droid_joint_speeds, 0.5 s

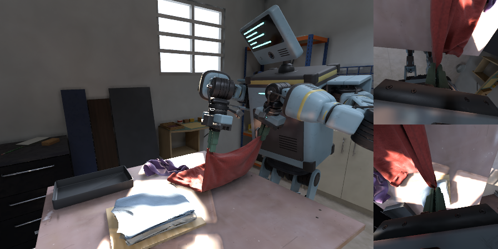R joints 115 -2 -100 63 96 -81 -111, 555 51 1101, 22 1 -98, 8 100 3, 3. L joints 92 34 -70 135 96 -86 98, 268 50 1090, -10 -34 -94, -1 -94 34, 4. Torso joints 499. Base. Camera 976 532 1330, -54 -81 -22, -83 56 -2

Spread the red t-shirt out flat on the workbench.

[0.00, 0.07, 0.00, 0.08, -0.01, 0.00, 0.00, 0.95, 0.01, -0.08, -0.02, -0.04, -0.03, 0.00, 0.04, 0.99, 0.000, 0.000, 0.021, -0.004]
